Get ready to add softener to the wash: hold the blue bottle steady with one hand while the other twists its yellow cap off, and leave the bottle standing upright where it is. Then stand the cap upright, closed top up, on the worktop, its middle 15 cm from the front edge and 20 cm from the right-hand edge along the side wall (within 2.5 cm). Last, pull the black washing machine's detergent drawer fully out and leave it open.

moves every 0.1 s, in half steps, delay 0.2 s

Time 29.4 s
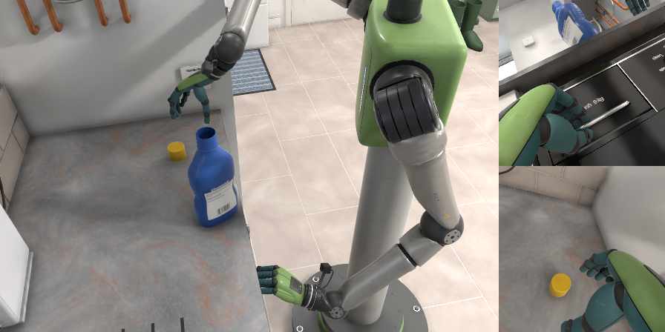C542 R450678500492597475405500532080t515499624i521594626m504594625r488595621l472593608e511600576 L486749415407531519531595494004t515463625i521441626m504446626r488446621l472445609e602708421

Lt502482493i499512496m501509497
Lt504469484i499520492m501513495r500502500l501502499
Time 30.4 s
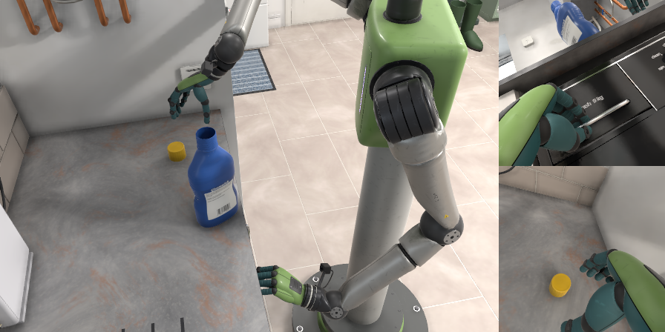C542 R450678500492597475405500532080t515499624i521594626m504594625r488595621l472593608e511600576 L486750415407532518531595493000t516459624i520443625m503450625r488452621l472448609e602708421

L561496512e547476489
L578496514e556470494
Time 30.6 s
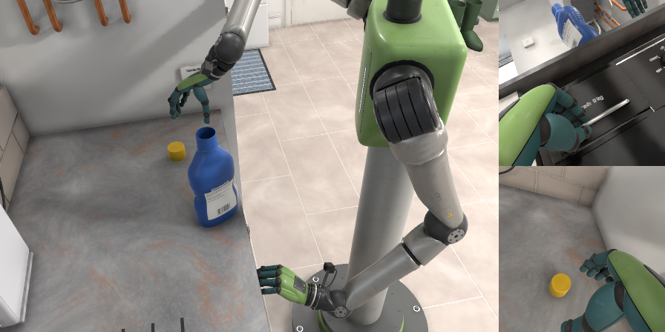C542 R450678500492597475405500532080t515499624i521594626m504594625r488595621l472593608e511600576 L490750416407532518531595493000t516459624i520443625m505449625r488452621l472448609e604707421

L588496516e558466503
L592496517e557464513
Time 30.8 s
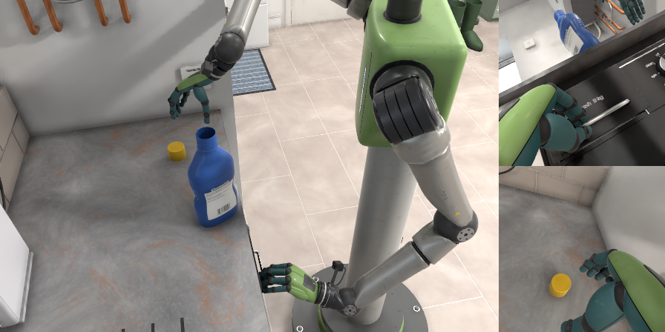C542 R450678500492597475405500532080t515499624i521594626m504594625r488595621l472593608e511600576 L495750416407532518531595493000t516459624i521443625m506449626r488453621l473449609e608705420

L591496519e554464516
L587496517e547466515
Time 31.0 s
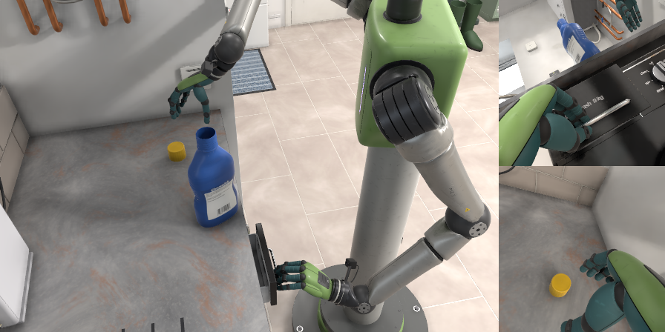C542 R450678500492597475405500532080t515499624i521594626m504594625r488595621l472593608e511600576 L504750418407532518531595493000t516459624i521443625m507449626r488453621l473449609e615701421

L578494517e540468514
L564494515
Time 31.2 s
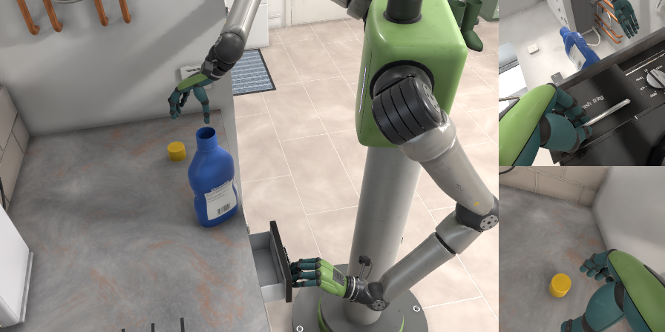C542 R450678500492597475405500532080t515499624i521594626m504594625r488595621l472593608e511600576 L516750420407532518531595493000t516459624i521443625m507449626r488453621l473449609e620698423

L548496513
L530496509
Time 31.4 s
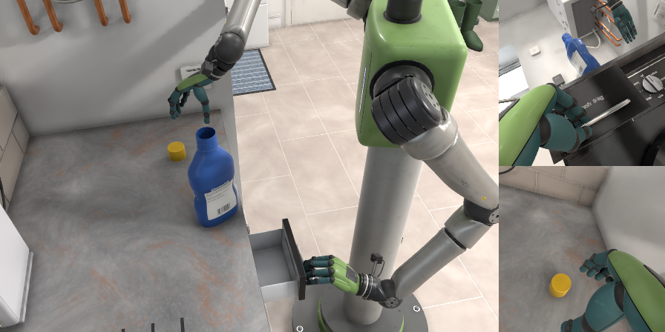C542 R450678500492597475405500532080t515499624i521594626m504594625r488595621l472593608e511600576 L524750422407532518532595493000t516460624i521444625m507450625r488453621l473449609e624694424

L518496507
Li499521490m498511493r500502499l503503499
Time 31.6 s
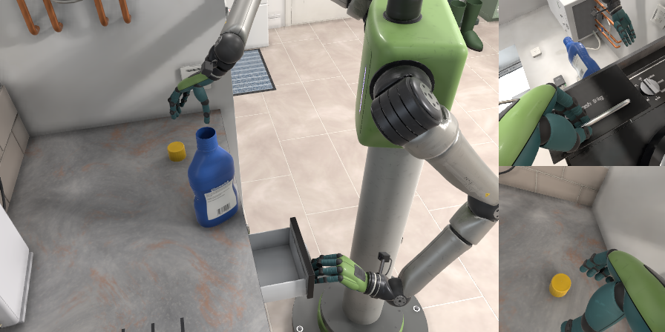C542 R450678500492597475405500532080t515499624i521594626m504594625r488595621l472593608e511600576 L528750422407532518531595493000t516460624i521444625m507449626r488453621l472449609e627692425

Lr500503498l501502499
hold
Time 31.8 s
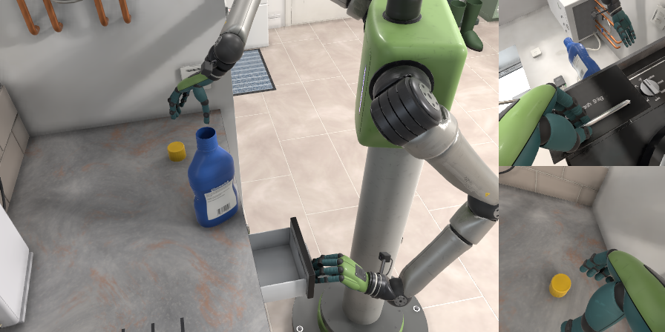C542 R450678500492597475405500532080t515499624i521594626m504594625r488595621l472593608e511600576 L528750422407532518531595493000t516460624i521443625m506449626r488452621l472449609e627692426

hold
L510496504t503474488i499515494m503507496r501502499l501501500
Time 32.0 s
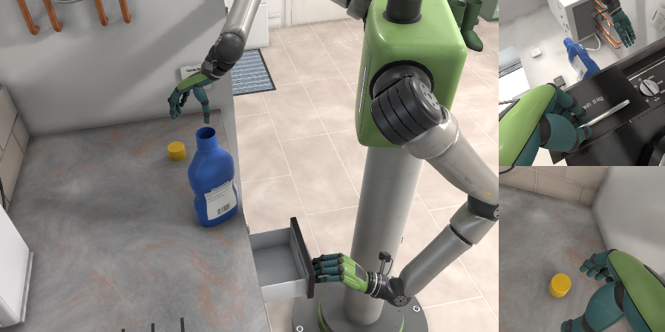C542 R450678500492597475405500532080t515499624i521594626m504594625r488595621l472593608e511600576 L528750423407532518531595493000t515460624i521443625m501450625r488452621l472449609e627692426

L507496504t501494498i500504499m501502499r500501500l501500500
L506496503t500501500i500499500m499499500r500499500l500499500
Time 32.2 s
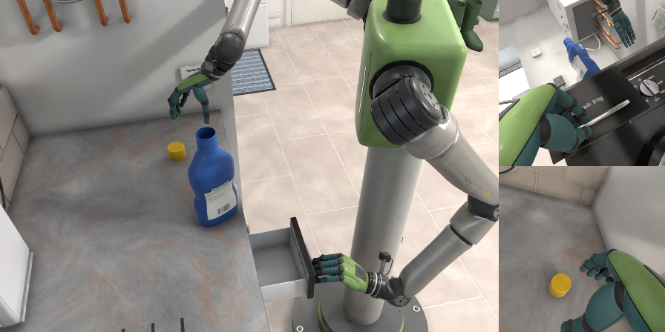C542 R450678500492597475405500532080t515499624i521594626m504594625r488595621l472593608e511600576 L528750423407532518531595494000t515460624i521443625m502450625r487452621l471449609e627692426

L506496503t500501500i501499500m499499500r500498500l500499500
L510496504t500501499i500498499m499498499r500498500l499498500
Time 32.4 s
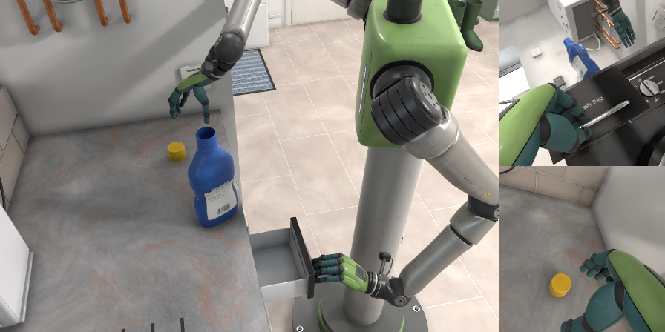C542 R450678500492597475405500532080t515499624i521594626m504594625r488595621l472593608e511600576 L528750423407532518531595494001t515461624i520442626m502449626r487452621l471448609e627692426

L516498504t501501500i500498500m500498499r500498500l500497500
L528498505t501505500i500494500m500492498r500492500l501492500
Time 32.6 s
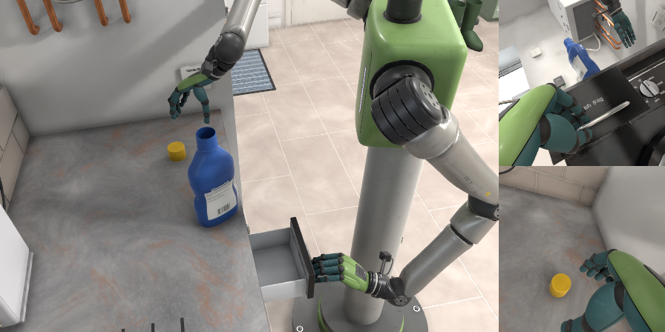C542 R450678500492597475405500532080t515499624i521594626m504594625r488595621l472593608e511600576 L528749423407531519531595494004t515463625i521441626m501447626r487450621l471447609e627692426

L544494504t500511500i500489500m501487498r499481500l503489500e521478501
L557482499t500515500i500485500m502482498r501481499l502486500
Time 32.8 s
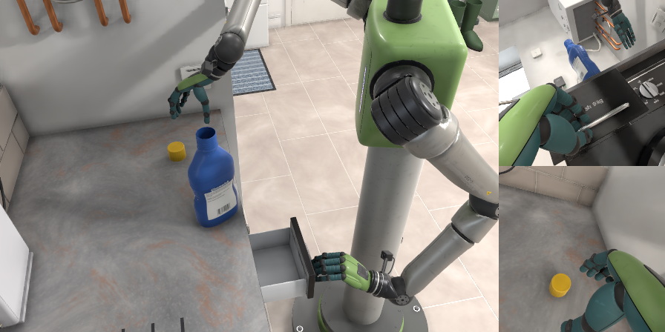C542 R450678500492597475405500532080t515499624i521594626m504594625r488595621l472593608e511600576 L530749423407531519531595494007t515464624i520440625m500443626r487446623l471445609e628691426

L556470494t500517500i500483500m501485500r501481499l501485501
L545472491t500518500i500483500m502484501r501487500l500483500
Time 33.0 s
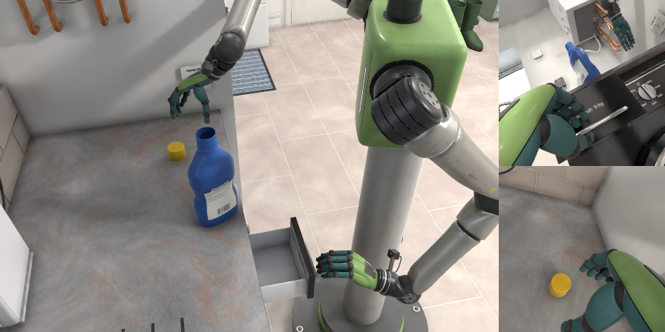C542 R450678500492597475405500532080t515499624i521594626m504594625r488595621l472593608e511600576 L535748424407532519531595494022t515471624i521432625m501435624r486434622l473437609e630689427

L530480493t500518500i500483500m502484501r500485500l500482499
L515488496t500518500i500484500m501483501r500483500l500483497
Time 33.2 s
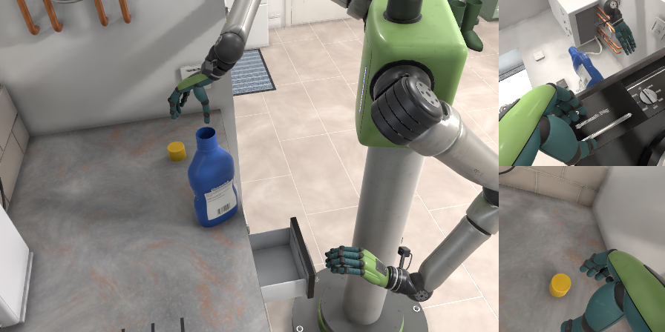C542 R450678500492597475405500532080t515499624i521594626m504594625r488595621l472593608e511600576 L541745423407532519531595494044t515482625i521421626m502424624r487423621l473427610e634685427

Lt500517500i500486500m501483500r500484499l500485496
Lt500516498i500490499m500483499r500486500l500487495
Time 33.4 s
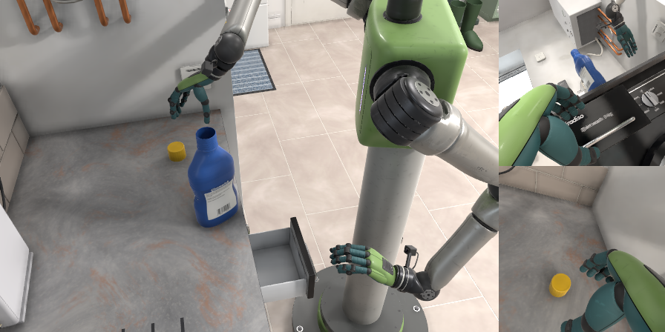C542 R450678500492597475405500532080t515499624i521594626m504594625r488595621l472593608e511600576 L544743422407532519531595494067t515494625i521409626m504413625r487414622l473414609e636682428

Li500493498m500489499l500491496
Lr500494500l499493496
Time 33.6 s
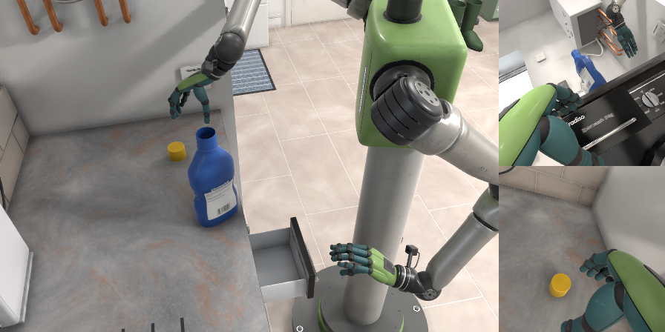C542 R450678500492597475405500532080t515499624i521594626m504594625r488595621l472593608e511600576 L544743422407531519531595494090t515506625i521399626m504402626r487403621l473404607e636682428

Lr500496500l499496498
hold
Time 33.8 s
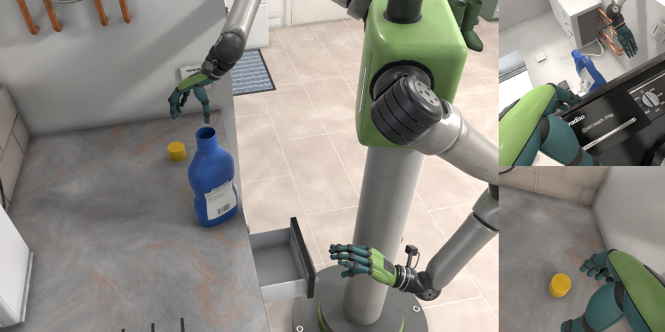C542 R450678500492597475405500532080t515499624i521594626m504594625r488595621l472593608e511600576 L544743422407531519531595494096t515511623i521399626m504394625r487396622l473399604e636682428

hold
hold
